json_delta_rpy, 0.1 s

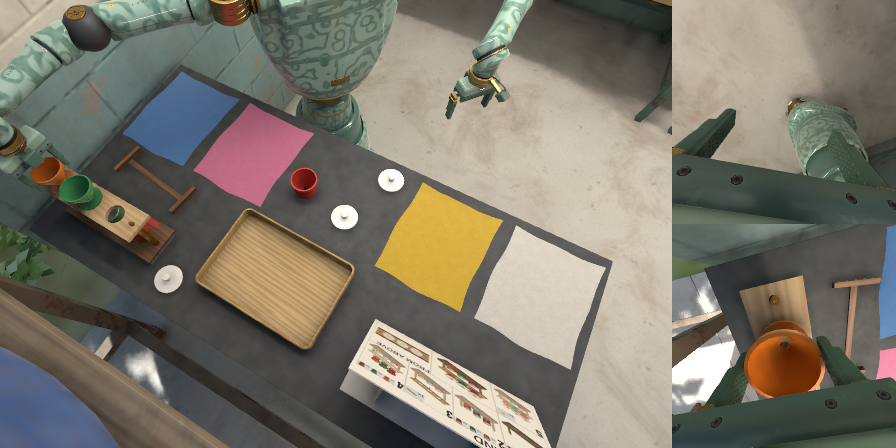R 216 -798 207, 1 0 -100, -64 77 0, 76. L 343 332 85, 0 0 -100, 0 -100 0, 110. Base. Camera 935 -290 1035, -37 12 -92, 35 93 -2

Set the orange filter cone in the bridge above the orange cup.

{"right": {"position": {"x": -0.2, "y": 0.2, "z": -1.3}, "grip": 0.66}}
